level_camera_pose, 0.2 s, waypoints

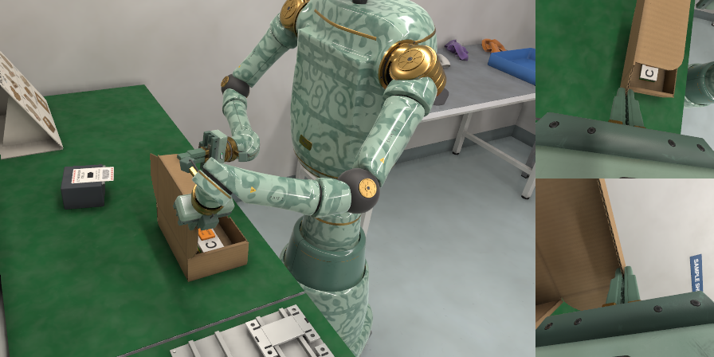R -170 655 1087, -76 -10 -64, 9 -99 6, 2. L -111 678 855, -26 85 46, 89 4 45, 2. Base. Camera 880, 4 54 84, 100 -7 0
R457664522424490436509401506002 L472670464474585546589504545002 B500500500

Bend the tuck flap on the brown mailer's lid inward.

R457667521429463440534408518000 L472670463474584547589503545000
